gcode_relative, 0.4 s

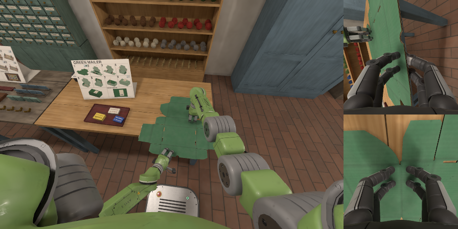R 629 -79 18, 0 0 -100, -100 -1 0, 23, tips 18 -20 146, 18 19 147, -18 19 147, -18 -20 146. L 352 53 12, 76 -28 -59, -57 18 -81, 0, tips 18 8 146, 18 -8 146, -18 -8 146, -18 8 147. Base. Camera 101 11 808, 56 7 -82, 12 -99 0

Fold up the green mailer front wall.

T1 G91 G1 X-0.4 Y0.0 Z-0.4 A-0.1 B0.1 C0.1 S24.0
T1 M100 (middle) 0.0 -0.1 -0.9
T2 G91 G1 X15.8 Y0.0 Z58.7 A-4.7 B13.4 C1.2 S0.0
